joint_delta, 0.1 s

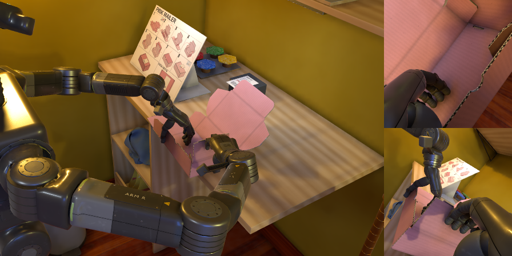R joints 84 47 -100 84 -22 34 98, 533 -109 1007, 14 47 -87, 28 82 49, 61, tips 15 9 125, 21 85 125, 4 84 125, -12 85 122, -27 87 109. L joints 62 33 -67 87 57 -67 23, 540 116 922, -14 3 -99, -88 46 14, 67, tips 16 -4 124, 21 -89 124, 4 -85 124, -12 -80 121, -28 -83 109. Torso joints 357. Base. Camera -66 -849 1797, 47 67 -58, 83 -55 4

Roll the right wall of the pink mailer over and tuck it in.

R490544489591504354536501t500501500i500501501m500501500r500499500l500500499 L497490490479509487490497t499498500i500504501m500499500r500499500 B500500500
